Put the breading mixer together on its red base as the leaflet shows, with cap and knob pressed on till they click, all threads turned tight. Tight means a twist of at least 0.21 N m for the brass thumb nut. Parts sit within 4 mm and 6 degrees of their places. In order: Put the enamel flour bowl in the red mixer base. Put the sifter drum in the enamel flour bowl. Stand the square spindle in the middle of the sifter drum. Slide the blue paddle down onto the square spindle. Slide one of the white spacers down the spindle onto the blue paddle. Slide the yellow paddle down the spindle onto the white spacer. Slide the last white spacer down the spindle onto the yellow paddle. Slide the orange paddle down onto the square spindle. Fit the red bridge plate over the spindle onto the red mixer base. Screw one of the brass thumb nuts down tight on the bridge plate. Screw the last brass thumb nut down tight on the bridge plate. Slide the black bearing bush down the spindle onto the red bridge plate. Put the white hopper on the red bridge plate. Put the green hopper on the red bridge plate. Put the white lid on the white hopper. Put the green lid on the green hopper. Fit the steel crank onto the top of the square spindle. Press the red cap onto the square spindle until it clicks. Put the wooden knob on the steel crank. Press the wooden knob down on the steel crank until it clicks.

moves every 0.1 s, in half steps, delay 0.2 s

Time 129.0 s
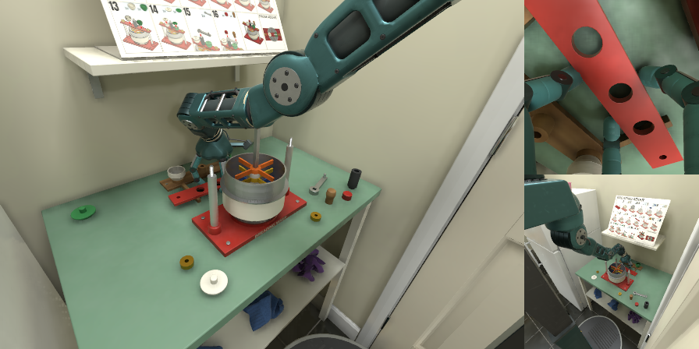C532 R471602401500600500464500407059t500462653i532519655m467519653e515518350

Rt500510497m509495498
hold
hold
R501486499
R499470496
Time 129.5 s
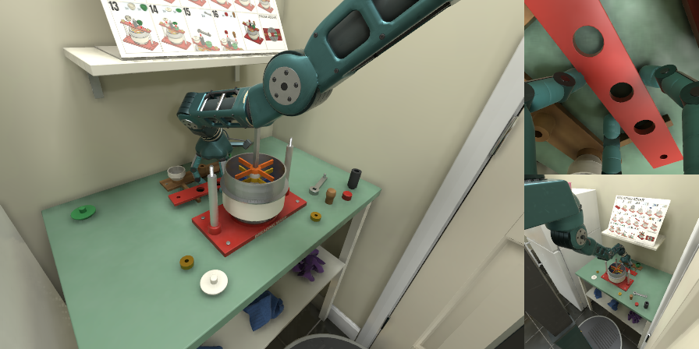C532 R471602401500600500464500407056t500465652i533519656m469518653e515518350

R487462484506492500500
R475460469510484499500
R464462449514474497500
R455460437517468497500
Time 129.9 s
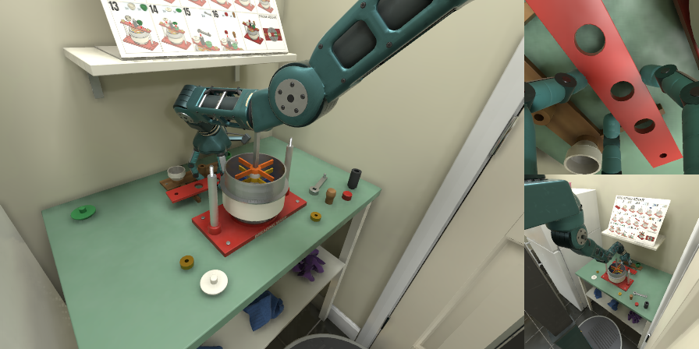C532 R469595398500600504470503405055t500466651i534519656m470517653e518523345

R460454428517468494500
R468440425517470492500
R491424428511476492500
R512412435507484493500
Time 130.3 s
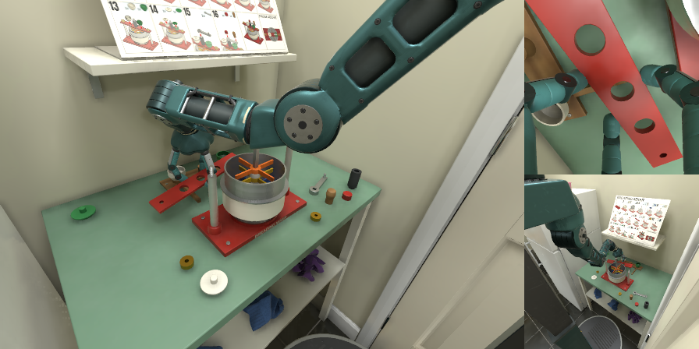C532 R461585384502599516492516402055t500466651i534519656m470517653e520528334

R529406444501492493500
R537406452499496493500
R540414461496500493500
R536424465
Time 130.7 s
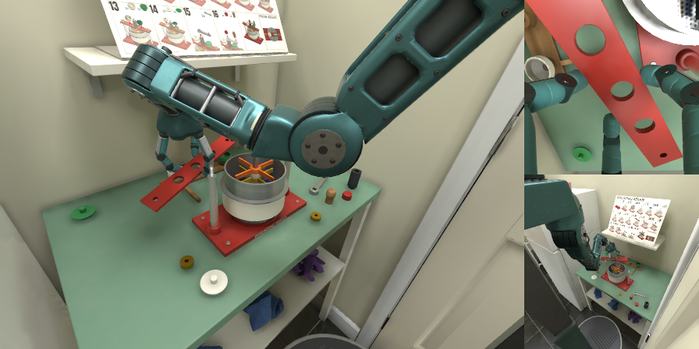C532 R465566371505598520501520402054t500467651i534519656m470517653e524531327

R529436472497500494500
R521452479
R513472490
hold
